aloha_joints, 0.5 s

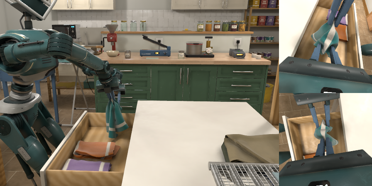R joints 103 31 -119 107 -86 40 -22, 453 -34 902, 14 40 -90, 98 4 17, 6. L joints 42 37 -57 96 90 -56 -52, 457 33 853, 4 -77 -64, -100 -3 -3, 30. Torso joints 388. Base. Camera 664 -1319 1312, -5 96 -28, 100 5 0
[0.737, 0.642, -0.990, 1.679, 1.571, -0.986, -0.913, 0.28, 1.794, 0.533, -2.081, 1.859, -1.505, 0.701, -0.377, 0.06, 0.388, 0.000, 0.000, 0.000]

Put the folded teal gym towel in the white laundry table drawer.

[0.735, 0.625, -0.997, 1.662, 1.561, -0.980, -0.916, 0.23, 1.793, 0.533, -2.080, 1.858, -1.501, 0.702, -0.379, 0.05, 0.388, 0.000, 0.000, 0.000]
